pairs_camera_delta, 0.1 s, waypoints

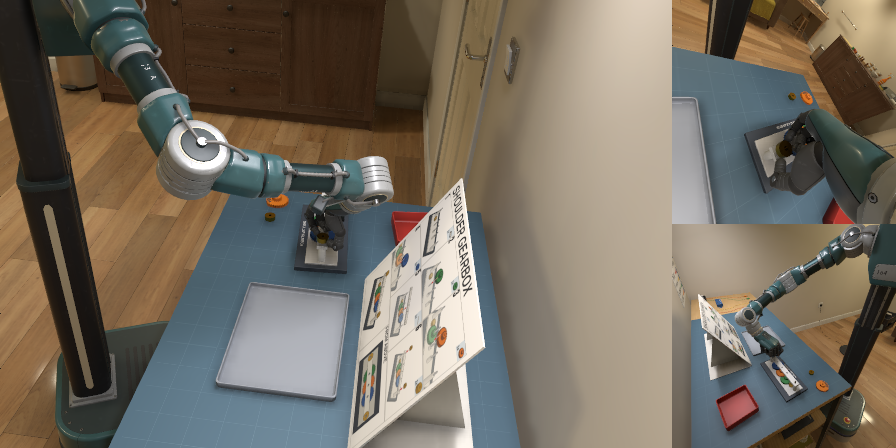R -25 37 1250, -6 82 57, -61 -49 62, 17, tips 17 24 107, 17 69 108, 6 44 74, -10 40 66, -22 39 59. Base. Camera 801, 7 -82 -57

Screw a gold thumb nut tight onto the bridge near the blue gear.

position x=+0 y=+0 z=+0 rotation rx=-0.2 ry=-4.9 rz=-2.8 grip=+1 thumb thumb_x=+0 thumb_y=+0 thumb_z=+0 index index_x=+0 index_y=+0 index_z=+0 middle middle_x=+0 middle_y=+0 middle_z=+0 ring ring_x=+0 ring_y=+0 ring_z=+0 little little_x=+0 little_y=+0 little_z=-1 | base forward=+0 left=+0 turn_left=+0.0
